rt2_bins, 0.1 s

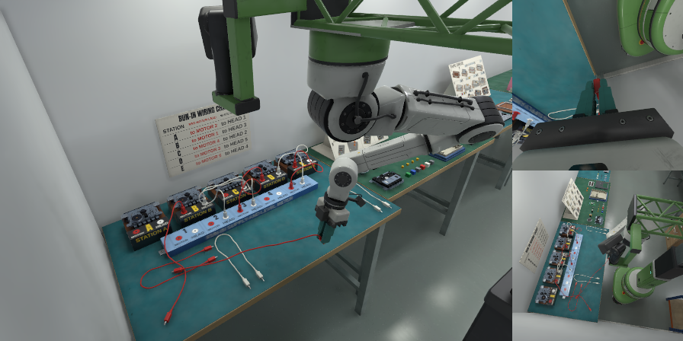R 410 -68 122, 3 23 -97, -99 12 0, 12. Base. Camera -74 448 812, 73 -43 -53, -54 -84 -5

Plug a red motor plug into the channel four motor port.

0 119 113 126 132 128 118 255 128 128 128
